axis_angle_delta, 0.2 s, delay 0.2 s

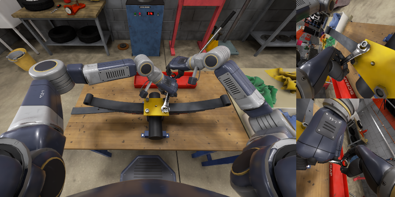R 546 -136 214, 29 -1 -96, 50 85 14, 20, tips 15 28 124, 24 64 125, 6 62 125, -10 43 56, -22 41 51. L 451 -104 161, 26 -9 -96, 30 95 -1, 0, tips 18 -42 106, 19 -53 107, 6 -45 63, -10 -43 56, -22 -42 51. Base. Head 0 56. Camera 105 -1 645, 56 0 -83, 0 -100 0

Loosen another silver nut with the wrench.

right position: -0.3 0.6 -0.1; rotation: 0.03 0.05 1.00 2.0; gripper: 0.5; thumb: 0.2 1.1 -0.3; index: -0.1 -0.7 -0.2; middle: -0.1 -0.5 -0.3; ring: 0.0 0.0 0.0; little: 0.0 0.0 0.0
left position: -0.5 0.3 -0.1; rotation: 0.01 0.05 1.00 2.3; gripper: 0.0; thumb: 0.1 -0.5 -0.3; index: 0.1 0.4 -0.2; middle: 0.0 0.0 0.1; ring: 0.0 0.0 0.0; little: 0.1 0.0 0.0
base: 0.0 0.0 0.0
